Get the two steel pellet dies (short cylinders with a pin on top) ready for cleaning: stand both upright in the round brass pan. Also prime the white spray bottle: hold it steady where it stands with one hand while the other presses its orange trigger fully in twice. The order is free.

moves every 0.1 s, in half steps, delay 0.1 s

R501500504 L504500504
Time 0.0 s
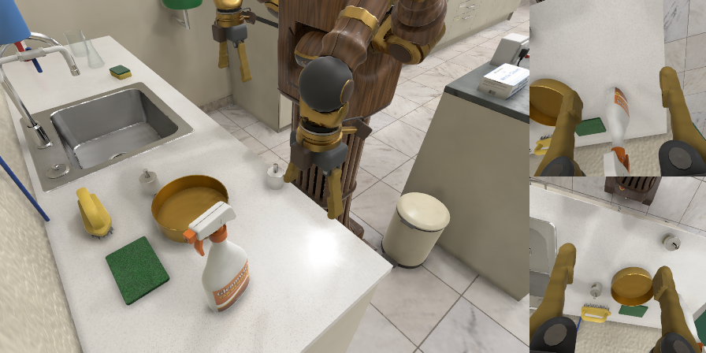C543 R479591452500600500561500421100e459513523 L522603346500600500561500421100e566503396

R504502502 L503502503
R504514502e491532484 L504514502e473544482
R504532502e492550483 L504530502e473562482
R504550502e491566481 L504548502e474578480
R504564502e490574480 L503562503e471588477
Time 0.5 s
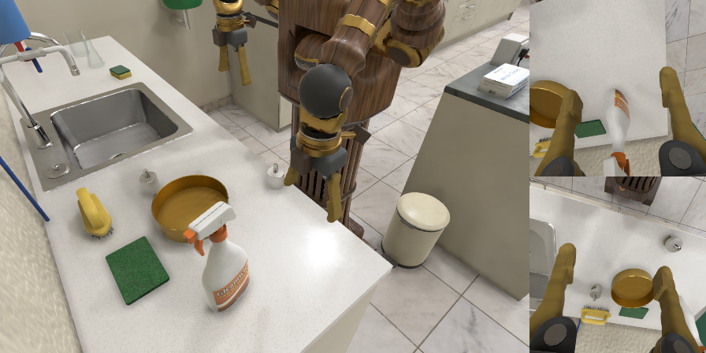C543 R479595452500600500561500421100e459515523 L522607346500600500561500421100e565505396

R503562500e488574481 L503562503e473588479
R503560503e490574482 L503560503e471586480
R503552503e491572484 L503552503e474582483
R503550503e491570484 L504550502e474582483
R504550502e491570484 L504552502e475582482
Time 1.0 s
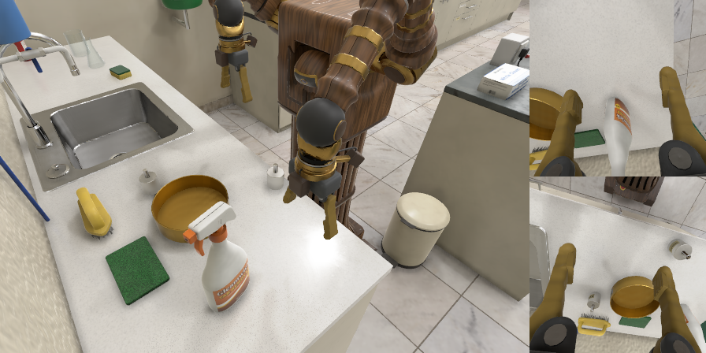C543 R479607452500600500561500421100e459527522 L521619346500600500561500421100e565517396

R503550500e491570484 L504552502e475582482
R504548502e492568485 L503548503e477580483
R504536502e494562487 L503534503e478572488
hold
hold
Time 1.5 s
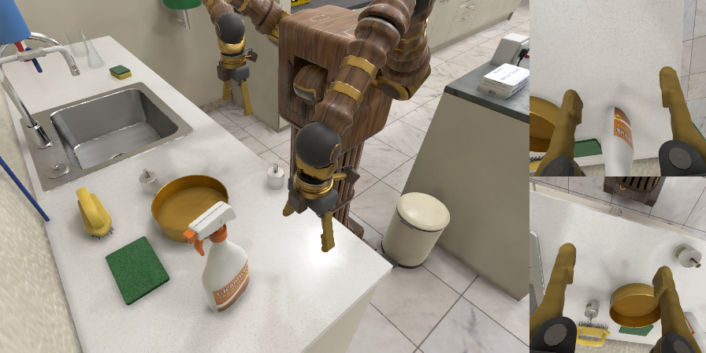C543 R479617452500600500561500421100e459538523 L521629346500600500561500421100e565528396

hold
hold
R509502495497496503500
R518506487496490504496
R530512473491480505500
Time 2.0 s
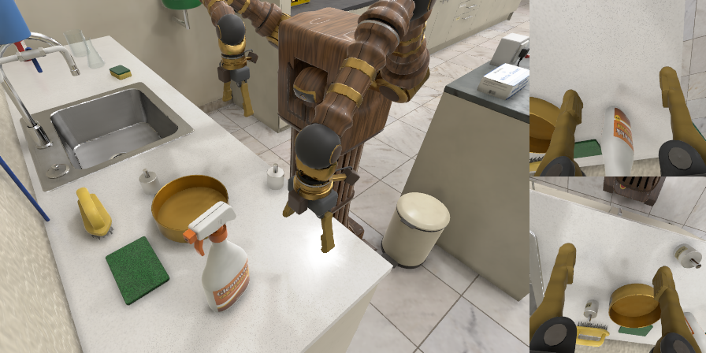C543 R480618452499600500562500422100e459540523 L521629346500600500561500421100e565529396

R540516461487472506496
R548520449482466510500
R554522443481464512496
R560526438479464513500
R566530433479462513496
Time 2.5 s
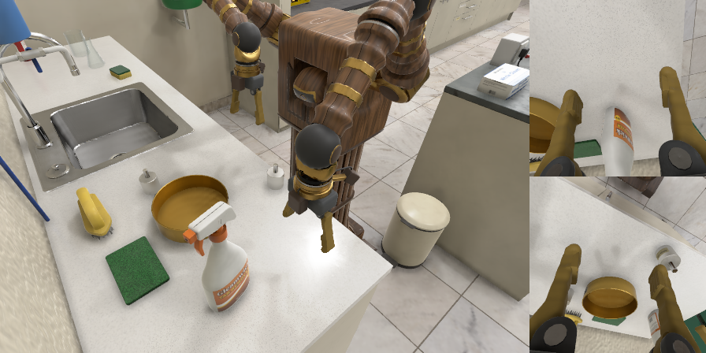C543 R489622441493599488579498438089e462540512 L522629346500600500561500421100e565529396

R569534427479462513500
R573536423477464513497
R575538422477466513500
R572538424478468512500e538526417
R561532437482474510500e533526430
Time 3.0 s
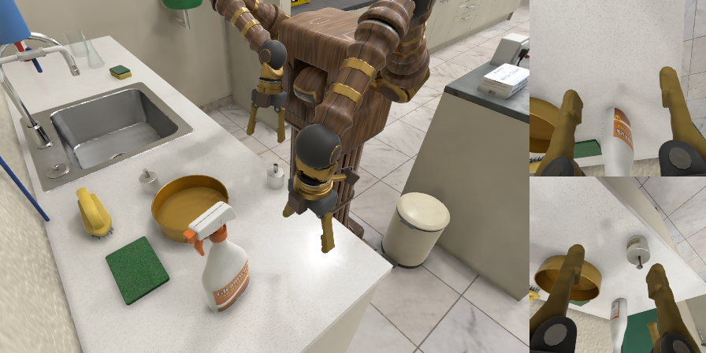C543 R503630425489595471592499461082e471541495 L522629346500600500561500421100e565529396

R546522453485482508500
R530512473491490505500
R516506488494494503497
hold
hold
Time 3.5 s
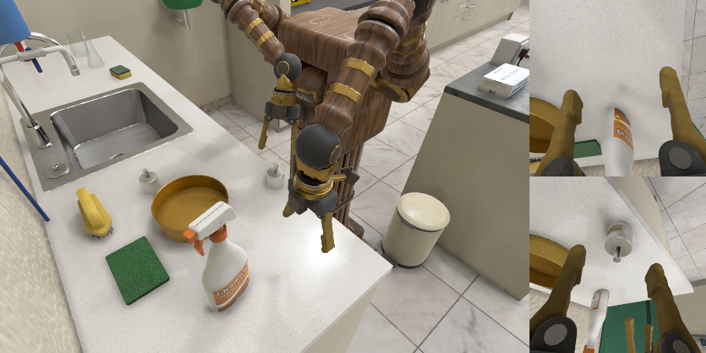C543 R509633418488593464595500469079e476542489 L522629346500600500561500421100e565529396

R503498503500500500500
hold
hold
hold
hold
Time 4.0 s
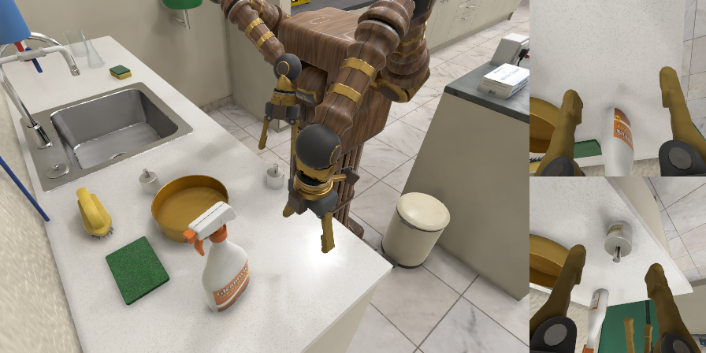C543 R509633418488593464595500469079e476542489 L522630346500600500561500421100e565529396

hold
hold
R506498503
hold
hold
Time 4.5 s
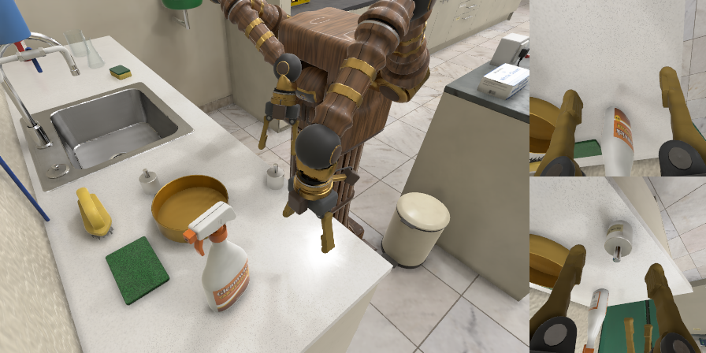C543 R509633419488593464595500469079e476542489 L522630346500600500561500421100e565529396

R503512497
R500530492
R498554483
R497570476
R496574474
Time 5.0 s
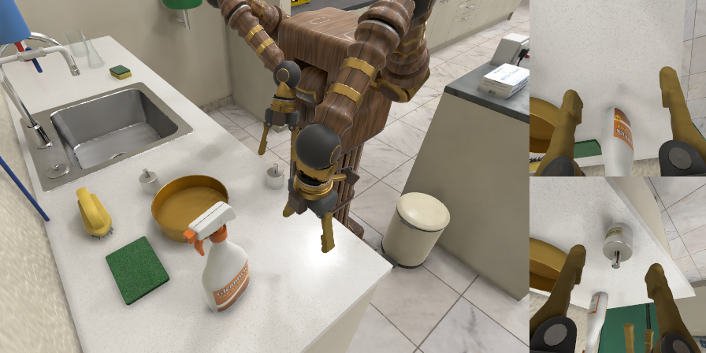C543 R508639417488593465595500469079e476544486 L522629346500600500561500421100e565529396

R496568477
R497556481
R498544486
R499528493
hold
